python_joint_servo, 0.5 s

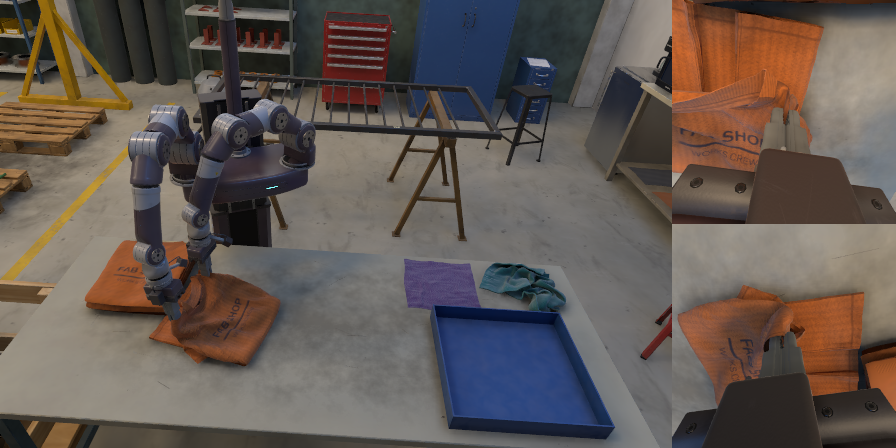R joints 22 37 43 78 31 19 -15, 458 -311 946, 15 12 -98, -58 -80 -19, 2. L joints -60 51 26 74 -2 29 -64, 285 -197 941, 1 2 -100, -80 59 0, 4. Torso joints 860. Base. Camera 1458 -247 1952, -75 32 -58, 36 93 5
right.servo_j([0.388, 0.640, 0.758, 1.355, 0.541, 0.339, -0.264])
right.gripper.move(0.002)
left.servo_j([-1.053, 0.888, 0.457, 1.293, -0.036, 0.514, -1.123])
left.gripper.move(0.004)
torso.move(0.860)
base.move(0.000, 0.000, 0.000)

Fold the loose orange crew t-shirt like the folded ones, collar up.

right.servo_j([0.492, 0.813, 0.781, 1.244, 0.498, 0.279, -0.339])
right.gripper.move(0.005)
left.servo_j([-1.147, 1.125, 0.411, 1.092, -0.004, 0.511, -1.056])
left.gripper.move(0.006)
